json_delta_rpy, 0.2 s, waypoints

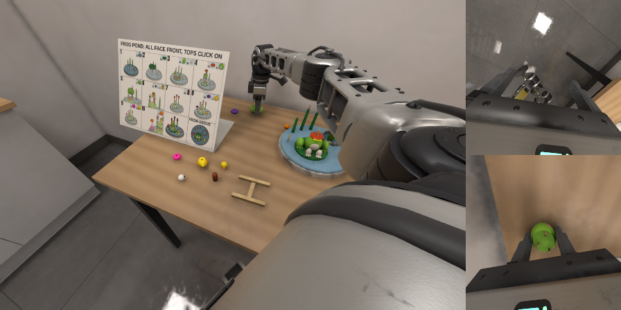R 527 -538 18, 0 0 -100, -69 72 0, 45. L 380 310 133, 0 0 -100, 70 -71 0, 110. Base. Head -40 47. Camera 102 -51 401, 53 -44 -73, -64 -77 0

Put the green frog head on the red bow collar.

{"right": {"position": {"x": -0.8, "y": 0.6, "z": 21.0}, "grip": 0.31}}
